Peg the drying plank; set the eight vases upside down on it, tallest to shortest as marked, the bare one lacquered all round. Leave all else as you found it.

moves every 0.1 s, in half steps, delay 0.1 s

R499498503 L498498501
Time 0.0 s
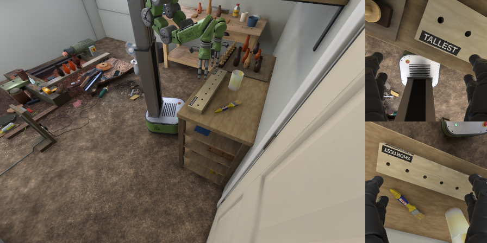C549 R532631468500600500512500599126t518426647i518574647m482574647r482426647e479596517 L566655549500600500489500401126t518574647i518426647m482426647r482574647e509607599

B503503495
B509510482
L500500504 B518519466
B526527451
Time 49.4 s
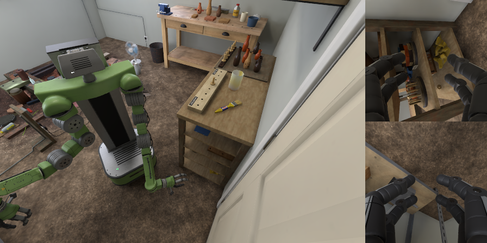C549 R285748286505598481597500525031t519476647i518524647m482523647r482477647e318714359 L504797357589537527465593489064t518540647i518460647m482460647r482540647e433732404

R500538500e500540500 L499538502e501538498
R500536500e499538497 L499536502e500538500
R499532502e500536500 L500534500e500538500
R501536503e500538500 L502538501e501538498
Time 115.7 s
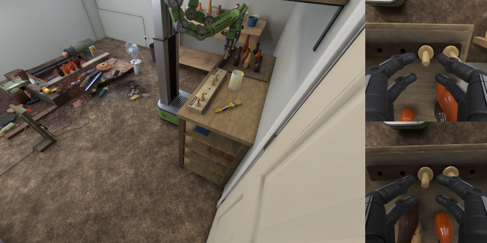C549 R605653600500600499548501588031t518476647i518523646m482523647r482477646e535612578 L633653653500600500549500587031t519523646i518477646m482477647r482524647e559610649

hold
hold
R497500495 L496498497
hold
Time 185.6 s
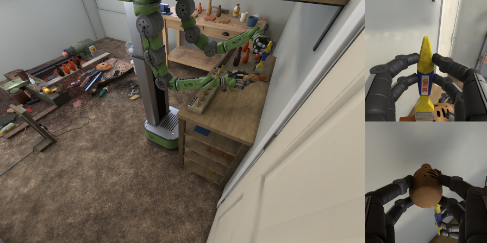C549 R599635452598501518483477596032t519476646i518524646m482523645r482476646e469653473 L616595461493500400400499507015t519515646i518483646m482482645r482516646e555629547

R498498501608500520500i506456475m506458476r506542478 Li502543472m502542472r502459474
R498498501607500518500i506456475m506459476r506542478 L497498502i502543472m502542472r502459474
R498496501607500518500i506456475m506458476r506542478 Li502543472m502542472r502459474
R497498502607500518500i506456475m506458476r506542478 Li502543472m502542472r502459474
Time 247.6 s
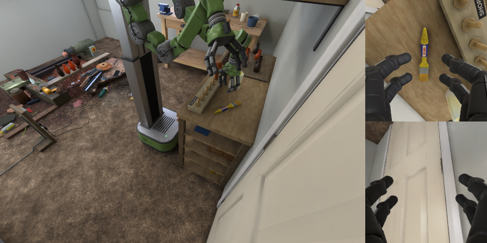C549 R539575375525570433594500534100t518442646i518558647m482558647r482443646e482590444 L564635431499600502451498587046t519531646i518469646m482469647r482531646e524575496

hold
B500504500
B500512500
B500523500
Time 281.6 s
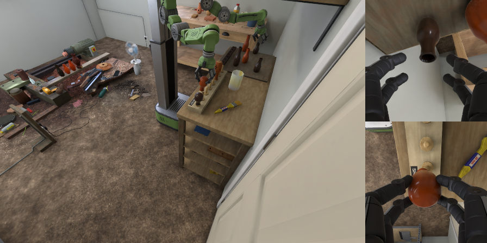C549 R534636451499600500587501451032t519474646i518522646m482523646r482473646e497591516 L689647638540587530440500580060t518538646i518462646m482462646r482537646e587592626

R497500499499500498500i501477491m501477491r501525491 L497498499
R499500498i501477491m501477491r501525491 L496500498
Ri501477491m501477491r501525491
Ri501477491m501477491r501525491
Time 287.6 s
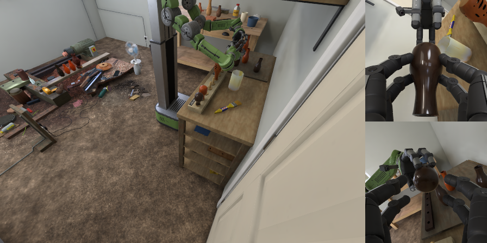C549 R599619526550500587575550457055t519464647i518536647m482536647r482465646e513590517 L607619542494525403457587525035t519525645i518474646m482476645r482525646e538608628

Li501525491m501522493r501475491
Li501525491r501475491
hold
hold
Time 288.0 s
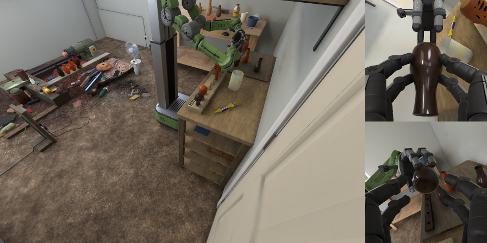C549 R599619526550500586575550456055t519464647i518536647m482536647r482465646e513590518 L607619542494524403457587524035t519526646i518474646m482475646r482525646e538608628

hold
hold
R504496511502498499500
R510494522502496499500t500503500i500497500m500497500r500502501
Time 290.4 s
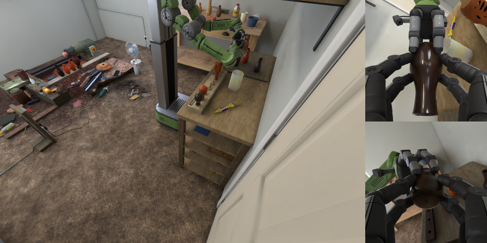C549 R604619534549500587576550458029t519479646i518524646m482525646r482476646e514590521 L607619542494524403457587524039t519527646i518472646m482473646r482527647e538608628

R497498499 L499498503t500506500i500495500m500494500r500507500
R491498489 L505498513t499512500i500487500m500486500r500514499
R482498476 L512498525t499503500i500497500m500496500r500503500
R475498464497500499500 L518498536503502498500t500501500i500498500m500497500r500502500
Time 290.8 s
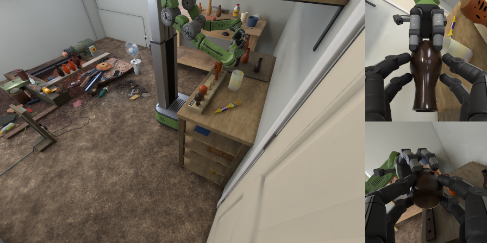C549 R603619533549500587576550458029t519479646i518524646m482525646r482476646e514590521 L608619543494524403457587525051t519534646i518467647m482467646r482534647e539608628

R472496458492498502500 L523500540506504494500
R468492456484496504500 L524500530511506491500
R466488457475492505500 L524504518516508488500
R462486457470490508500 L528508509521510484500
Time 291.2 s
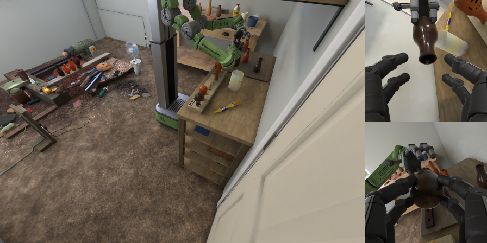C549 R597618524548506588575548456029t519479646i518524646m482525646r482476646e512589517 L613619550492529405461587530054t519535646i518465647m482465646r482535647e543607628

R459484456468490509500 L533510506523512480500
R457484456465490508500 L536512503527514478500
R457486456465490508500 L537514500528514480500
R457486456465490508500 L538516499526512481500
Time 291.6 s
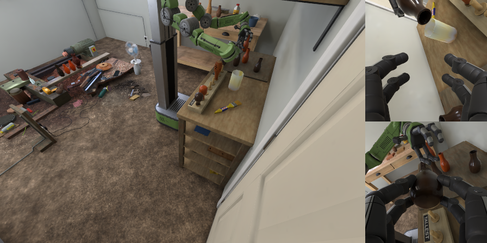C549 R589616514541529586576542450029t519479646i518524646m482525646r482476646e510583515 L620622552489546412476585547054t519535646i518465647m482465646r482535647e553604626

R457488456468490509500 L538518499525512479500
R457490456468490509500 L537518497525512479500
R457492456465490508500 L539518496528512480500
R457496456465490508500 L537518497528512480500
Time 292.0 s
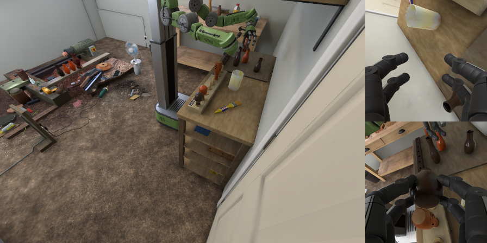C549 R579614504533552579577533446029t519479646i518524646m482525646r482476646e508576513 L629627552489563423494577564054t519535646i518465647m482465646r482535647e563600621

R457498456466490510500 L537516497525512479500
R457502457466490510500 L537516497525512479500
R456508458466490510500 L538516499525512479500
R457514460466490510500 L537518500525512479500
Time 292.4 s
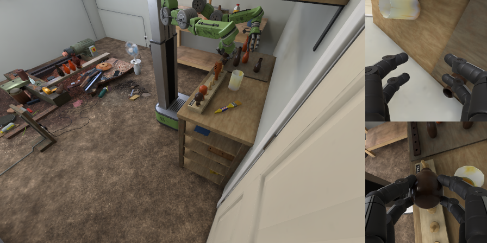C549 R570615493523573564579524444029t519479646i518524646m482525646r482476646e506572513 L638631551493578438512562577054t519535646i518465647m482465646r482535647e571596616

R455518461467490507500 L537516500527512478500
R455520461467490507500t499522490i501466484m501465484r501535483 L536514498527514478500
R456526463466490510500 L536514498525514479500
R456530463466490510500 L537516500525512479500
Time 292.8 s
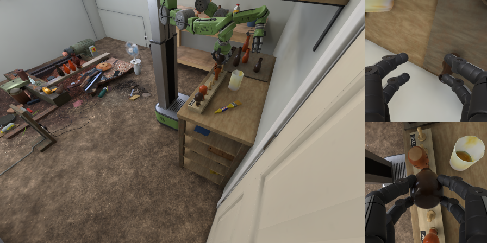C549 R560620483515588545582515445029t519479646i518524646m482525646r482476646e503574515 L647636551500589455529543586054t519535646i518465647m482465646r482535647e577592610

R455530461466492510500i501466484m501465484r501535483 L535518501525512479500
R455530461465492508500i501466484m501465484r501535483 L535516501525512479500
R456532463467490507500i501466484m501465484r501535483e483524523 L535516501525512479500
R460530465470492508500i501466484m501465484r501535483e483512523 L531514501523510480500e507484484
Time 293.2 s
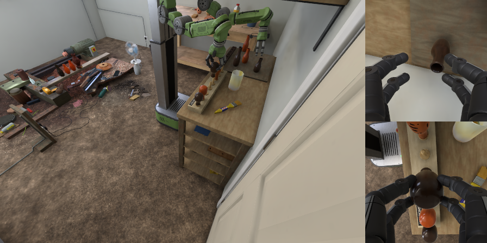C549 R550627474506597522585506447029t519479646i518524646m482525646r482476646e500584519 L656640551510596472542521588054t519535646i518465647m482465646r482535647e581589604

R464526470472492507500i501466484m501465484r501535483e493508511 L524512502518508483500e507494480
R474520478480494505500i501466484m501465484r501535483 L517510502514508488500
R483510487486498503500i501466484m501465484r501535483 L513504502508504491500
R490504494i501466484m501465484r501535483 L505502502504502495500
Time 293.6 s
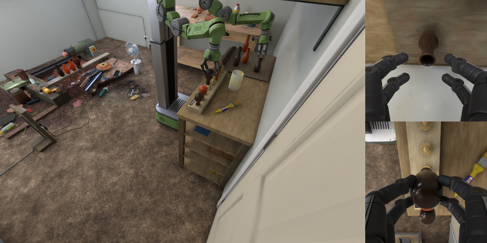C549 R543633466501600503588501452029t519479646i518524646m482525646r482476646e496587524 L662643551520597485551503586054t519535646i518465647m482465646r482535647e583586600

Ri501466484m501465484r501535483
Ri502466484m502465484r502535483
Ri502466484m502465484r502535483
Ri502466484m502465484r502535483
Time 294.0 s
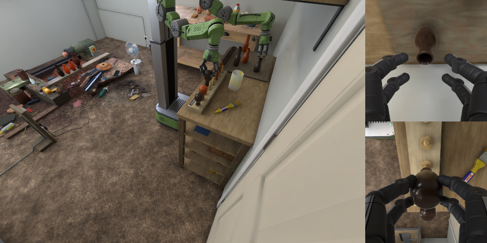C549 R542634465500600501588501452029t519479646i518524646m482525646r482476646e496588525 L663643551522597487551500586054t519535646i518465647m482465646r482535647e583586599

Ri502466484m502465484r502535483
R499500503i502466484m502465484r502535483 L498500504
R502500503i502466484m502465484r502535483
Ri502466484m502465484r502535483
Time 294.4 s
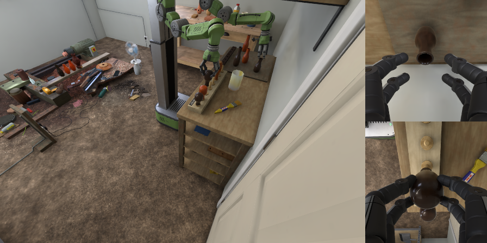C549 R542634465500600501588501452029t519479646i518524646m482525646r482476646e496588525 L663644552522597487551500586054t519535646i518465647m482465646r482535647e583586599

Ri502466484m502465484r502535483
Ri502466484m502465484r502535483
Ri502466484m502465484r502535483
R497502502499498498500i502466484m502465484r502535483 L497504502
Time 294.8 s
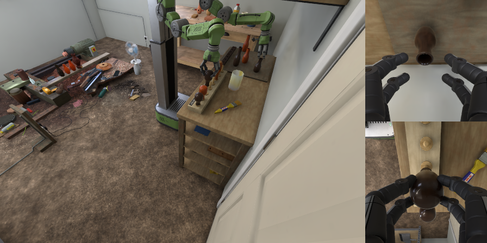C549 R542634465500600501588501452029t519479646i518524646m482525646r482476646e496588525 L663644552522597487551500586054t519535646i518465647m482465646r482535647e582586600

R497512502i502466484m502465484r502535483 L496516500
R499524503499500498500i502466484m502465484r502535483 L495534498
R499532503i502466484m502465484r502535483 L496548498500498500500
R499538503i502466484m502465484r502535483 L497558499
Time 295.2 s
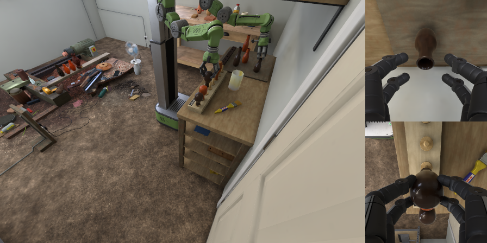C549 R542637465501600500588499452029t519479646i518524646m482525646r482476646e495590525 L663648551522597487551500586054t519535646i518465647m482465646r482535647e582587599

R498540501i502466484m502465484r502535483 L498560501
R498536501i502466484m502465484r502535483 L499554503t500496500i500505500m500505500r500495500
R498528501i502466484m502465484r502535483 L499542503
R498520501t499512496i501482494m501481494r501519493 L497532502t500496500i500505500r500495500
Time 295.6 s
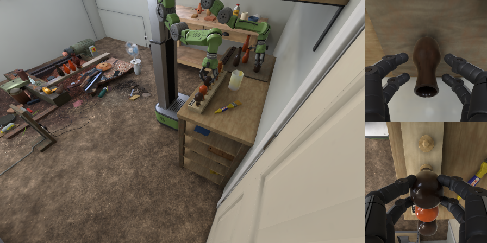C549 R542646465501600500588500452029t519479646i518524646m482525646r482476646e495594526 L663661551522597487551500586053t519534646i518465647m482465646r482535647e583588599

R499516503t500501500i500499500m500499500r500501500 L497524502t500496500i500505500m500505500r500495500
R498510504t500499500i500501500m500501500r500499500 L497516502t500496500i500505500m500505500r500495500
Rt500499500i500501500m500501500r500499500 Lt500496500i500505500m500505500r500495500
Rt500499500i500501500m500501500r500499500 Lt500496500i500505500m500505500r500495500
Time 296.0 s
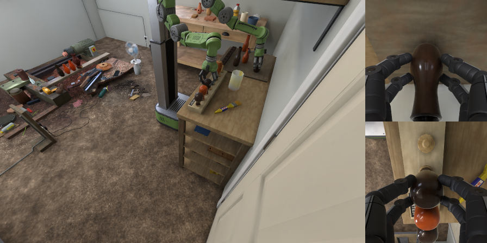C549 R542650465501600500588499452033t519477646i518526646m482527646r482475647e495596526 L663667551522597487551500586041t519529646i518472647m482471646r482528647e584587598

R498500501t500498500i500502500m500502500r500498500 Lt500501500i500500499m500505500r500500499
Rt500490500i500508500m500508500r500492500 Lt500492498i500513496m500512497r500486496
Rt499486500i500511500m500512500r500490500 Lt500482494i500527490m500525491r500473490
Rt499490500i500507500m500507500r500493500 Lt500474490i500536484m500534484r500463483
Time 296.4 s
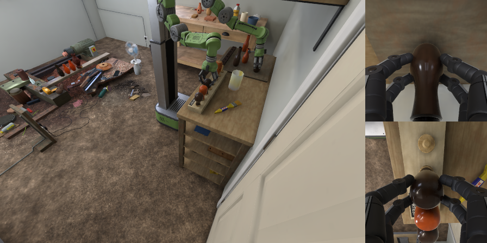C549 R542650466501600500588499452040t519473647i518530647m482530647r482471647e494596526 L663667551522597487551500586038t519527646i518473646m482475647r482527646e584587598

Rt499497500i500502500m500502500 Lr500464484
Lt499477491
Lm500532486
Rm500499500
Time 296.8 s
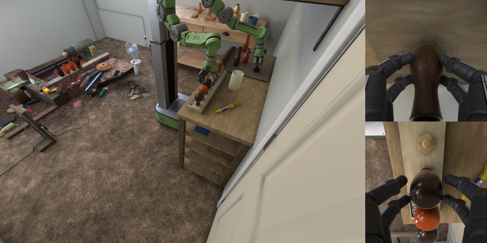C549 R542650466501600500588499452056t518464647i518536647m482537647r482465647e494596526 L663667551522597487551500586034t520525646i518475646m482477646r482525646e584587598

R498490501 L498490501
R499476503 L498478501
R499462503 L497466502498500501500
R500450504503500498500 L492456502495500503500
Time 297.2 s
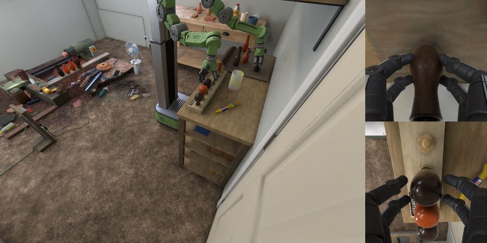C549 R542648465501600500588499452055t518465647i518536647m482536647r482465647e495595526 L663665551522597487551500586034t519525646i518475646m482476646r482525646e584588598

R504450507509500495500 L485458502488500507500
R507462512516500491500 L475462500481500511500
R514474520523500487500 L465466499476500514500
R521480529528500484500 L457468497472500516500
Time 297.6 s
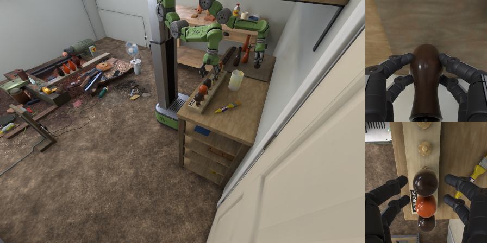C549 R544638467505600506588499452055t518465647i518536647m482536647r482465647e495589524 L659657550517596479550510586034t519525646i518475646m482476646r482525646e581590602

R527482535530500483500 L450470496471500518500
R530484541531502482500 L445472497470500519500
R532486544531502482500 L444474495469502518500
R530486545531500482500 L444474495469500518500
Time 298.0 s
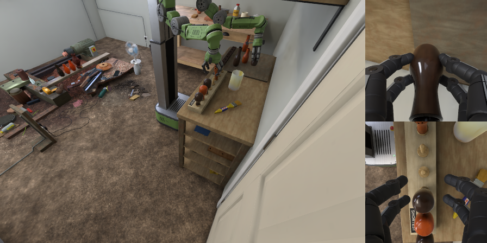C549 R550634475517595528587499451055t518465647i518536647m482536647r482465647e496583521 L649650549506591459547534581034t519525646i518475646m482476646r482525646e575595609

R531486547531500482500 L443472493470500519500
R533488546531500482500 L446472494470500519500
R534488543531500482500 L446474494470500519500
R532488544533500481500 L446474494469502518500
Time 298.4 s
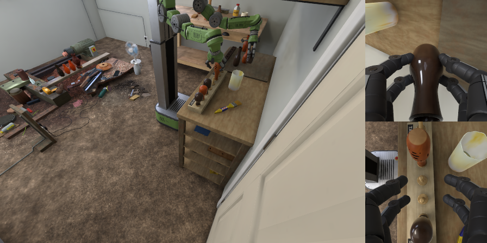C549 R558631485528583548587499451055t518465647i518536647m482536647r482465647e497580519 L637644547495580440541557571034t519525646i518475646m482476646r482525646e569600615

R532488544533500481500e507506492 L446472494469502518500
R532486544531502482500 L449472495471500518500
R531484542531502482500 L449472495471500518500
R529486543531500482500 L449472495469500518500
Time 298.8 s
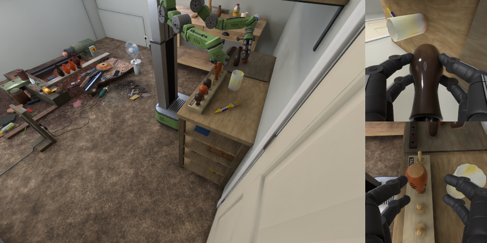C549 R565628495539564566587499450055t518465647i518536647m482536647r482465647e498580518 L625638545486563424533576556034t519525646i518475646m482476646r482525646e562603619

R531486542530500481500 L449472495469500518500
R531484542530502481500e510520497 L450470494470502517500
R531486542531500482500e509526500 L450472494470502517500e487510505
R531486542531500482500 L449472495469500518500e466512513
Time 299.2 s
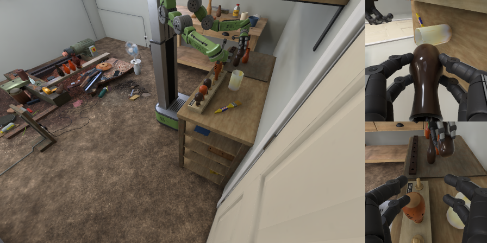C549 R573624505546541579586499450055t518465647i518536647m482536647r482465647e500582517 L614631543479542412522590538034t519525646i518475646m482476646r482525646e554607623

R530484541531502482500e511526503 L449472495469500518500e477506508
R527488544531502482500 L448472493470500517500
R525490541528500484500 L450474494472500516500
R522494536523500487500 L456478495476500514500
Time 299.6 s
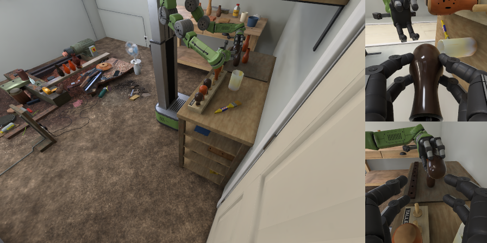C549 R580621514550515585586500450055t518465647i518536647m482536647r482465647e502587518 L603624541475519405510598517034t519525646i518475646m482476646r482525646e546609626

R518496531516502491500 L466482496479500512500i501535485
R515498531509502495500 L476488498486502508500i501535485r501466486
R510498522503500498500 L486492499491502505500
R504500511
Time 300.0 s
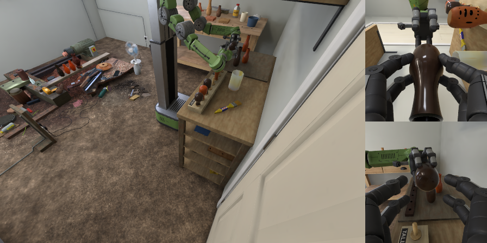C549 R585619521551501586586500449055t518465647i518536647m482536647r482465647e504590519 L595620539474502403501600502034t519525646i518475646m482477646r482525646e540611627

hold
hold
hold
hold
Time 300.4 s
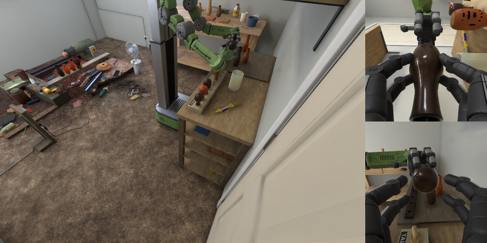C549 R585619522550500586586500450055t518465647i518536647m482536647r482465647e504590520 L595619539474500404500600500034t519525646i518475646m482477646r482525646e540611627

hold
R497498502
hold
hold
